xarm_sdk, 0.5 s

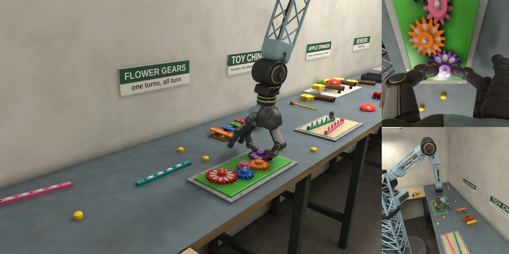R 345 -401 30, 2 -3 -100, 52 -85 3, 25, tips 0 -26 158, 30 110 167, 0 22 161, -30 111 167. Base. Camera 765 534 478, -18 -93 -33, -98 19 0
arm.set_servo_cartesian([344.5, -401.4, 30.3, 178.1, 0.1, 31.5])
arm.set_gripper_position(138)
arm.move_thumb(0.0, -26.3, 157.6)
arm.move_index(30.3, 109.7, 167.5)
arm.move_middle(0.0, 21.7, 160.5)
arm.move_ring(-30.3, 110.7, 167.3)
base.move(0.0, 0.0, 0.0)

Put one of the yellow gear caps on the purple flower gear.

arm.set_servo_cartesian([337.1, -405.4, 68.0, 177.6, -0.1, 25.4])
arm.set_gripper_position(186)
arm.move_thumb(0.0, -29.2, 158.0)
arm.move_index(30.3, 120.2, 160.2)
arm.move_middle(0.0, 27.4, 160.2)
arm.move_ring(-30.3, 120.8, 159.5)
